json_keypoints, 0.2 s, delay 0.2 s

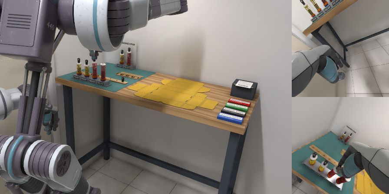R 592 58 1006, 0 1 -100, 98 -22 0, 0, tips 22 47 153, 24 71 154, 9 56 79. L 274 170 688, 0 0 -100, -100 0 0, 20, tips 22 -38 153, 30 -78 154, 6 -78 154. Base. Camera -753 -479 1333, 92 16 -36, 19 -98 6
{"right": {"points": [592.0, 56.0, 1126.4, 582.7, 59.7, 1006.4, 602.2, 55.3, 1006.4], "thumb": [21.6, 46.6, 152.6], "index": [24.3, 71.0, 154.4], "middle": [9.1, 55.7, 78.6]}, "left": {"points": [273.8, 169.9, 807.8, 254.1, 170.0, 687.8, 293.8, 170.1, 687.8], "thumb": [21.5, -38.0, 153.3], "index": [29.7, -77.7, 154.4], "middle": [6.0, -78.4, 154.3]}, "base": [0.0, 0.0, 0.000]}

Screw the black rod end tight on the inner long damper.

{"right": {"points": [591.4, 56.2, 1126.6, 581.7, 58.3, 1006.6, 601.3, 53.0, 1006.6], "thumb": [21.3, 44.8, 152.9], "index": [24.3, 72.7, 154.6], "middle": [9.1, 55.8, 78.6]}, "left": {"points": [273.4, 168.8, 808.4, 253.4, 169.0, 688.4, 293.6, 169.1, 688.5], "thumb": [21.7, -37.7, 153.4], "index": [29.7, -78.4, 154.5], "middle": [6.0, -78.8, 154.4]}, "base": [0.0, 0.1, 0.000]}
